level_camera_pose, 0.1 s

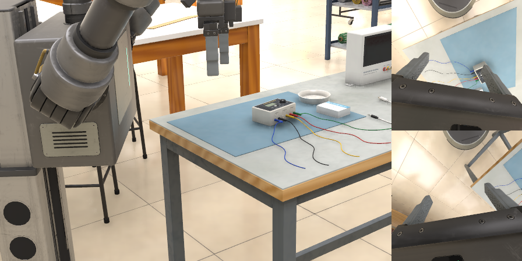R 20 262 1089, 0 100 0, 3 0 100, 110. L 54 320 1410, 0 100 0, 3 0 100, 110. Base. Camera 561, -2 34 94, 100 5 0
R505565522500600500503500600110 L513580602500600500503500600110 B500500500

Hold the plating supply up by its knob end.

R505566522 B500500573
